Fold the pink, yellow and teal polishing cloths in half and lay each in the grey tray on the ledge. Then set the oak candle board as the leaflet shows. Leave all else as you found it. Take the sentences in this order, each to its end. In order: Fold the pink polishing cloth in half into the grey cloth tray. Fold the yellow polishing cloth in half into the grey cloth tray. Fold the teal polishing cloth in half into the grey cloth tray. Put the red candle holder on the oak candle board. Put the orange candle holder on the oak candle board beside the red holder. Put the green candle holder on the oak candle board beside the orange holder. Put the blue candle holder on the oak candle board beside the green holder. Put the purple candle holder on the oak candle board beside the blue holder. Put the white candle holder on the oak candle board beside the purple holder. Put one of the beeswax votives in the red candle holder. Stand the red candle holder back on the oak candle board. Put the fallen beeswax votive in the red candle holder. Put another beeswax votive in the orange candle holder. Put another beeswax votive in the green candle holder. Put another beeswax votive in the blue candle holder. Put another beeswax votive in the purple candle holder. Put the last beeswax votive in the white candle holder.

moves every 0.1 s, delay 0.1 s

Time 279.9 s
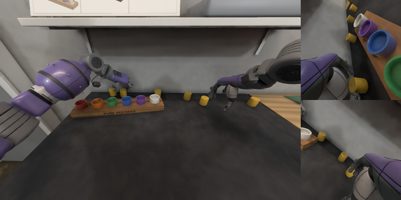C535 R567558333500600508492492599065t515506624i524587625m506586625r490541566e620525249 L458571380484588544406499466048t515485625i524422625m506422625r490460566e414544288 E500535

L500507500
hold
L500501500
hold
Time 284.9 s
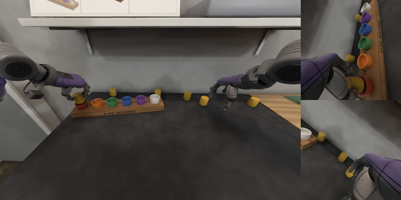C535 R567558333500600508492492599065t515506624i524587625m506586625r490541566e620525249 L418559344464588530435499424031t514476624i523431625m506430625r490457555e380537253 E500535

L500504500
L500504500
L500504500
L500504500
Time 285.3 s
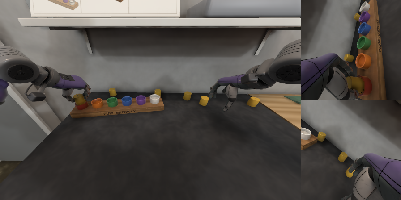C535 R567558333500600508492492599065t515506624i524587625m506586625r490541566e620525249 L418561344464588530435499424031t514476624i523431625m506430625r490457555e380538253 E500535

L500503500
L500503500
L500504500
hold
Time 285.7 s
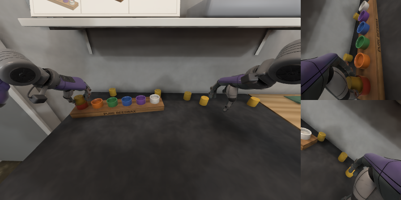C535 R567558333500600508492492599065t515506624i524587625m506586625r490541566e620525249 L418563344464588530435499424031t514476624i523431625m506430625r490457555e380538253 E500535

hold
Lt500489497i500505499m500506498
Lt500496500i500502500m500502500
Lt500501500i500499500m500499500
Lt500501500i500498500
Lt500501500i500498500m500498500
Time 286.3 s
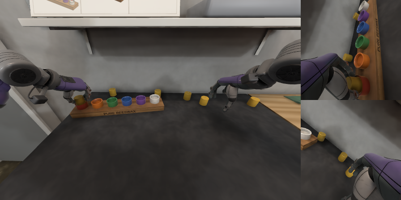C535 R567558333500600508492492599065t515506624i524587625m506586625r490541566e619525249 L418563344464588530435500424034t514478625i524430625m505429625r490457555e380538252 E500535

Lt500502500i500497500m500497500
Lt501506500i500494500m500494500r500501502
L500500500t501507500i500493500m500493500r500501505
Lm501495500r500502507
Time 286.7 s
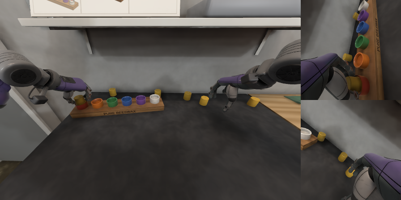C535 R567558333500600508492492599065t515506624i524587625m506586625r490541566e620525249 L418563344464588530435499424039t514480625i524427625m506425625r490457556e380538252 E500535

Lr500502506
Li500499500r500501505
Lr500500504
hold
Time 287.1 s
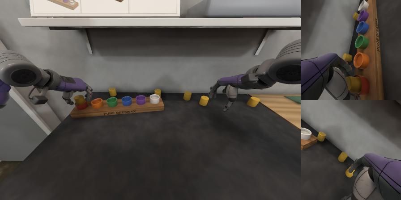C535 R567558333500600508492492599065t515506624i524587625m506586625r490541566e620525249 L418563344464588530435499424050t514486625i524422625m506420625r490460563e380539252 E500535

Lr500500501
hold
hold
L500491500t500499500m500501500
L501483502500501500500
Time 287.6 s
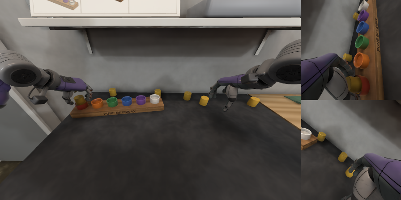C535 R567558333500600508492492599065t515506624i524587625m507586625r490541566e620525249 L418563344464588530435499424050t515486625i524421625m506420625r490460566e380538252 E500535

L508481513500506500500
L516487525500511500500m500501500
L521495532500514500500
L523502534500516500500
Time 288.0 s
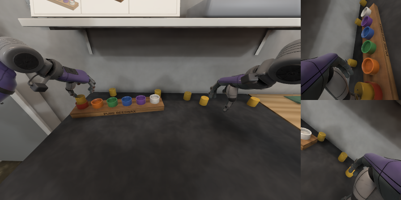C535 R567558333500600508492492599065t515506624i524587625m507586625r490541566e620525249 L423556351468588533427499431050t514486625i524421625m506421625r490460566e383538259 E500535

L522507531500517500500t503496500
L519511529500517499500t506494500
L516512525501517499500t509494500
L514510521501516499500t507498500
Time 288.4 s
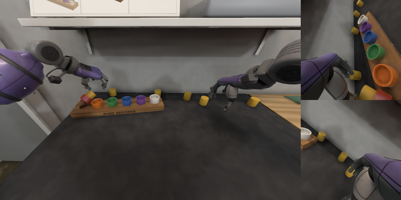C535 R567558333500600508492492599065t515506624i524587625m506586625r490541566e619525249 L432558364477589540413499451047t513484624i524421625m506422625r490460566e392539271 E500535

L514508521501516500500t502500500
L515507522500516500500t499501500
L514508524500514500500t498502500
L512509525501510500500
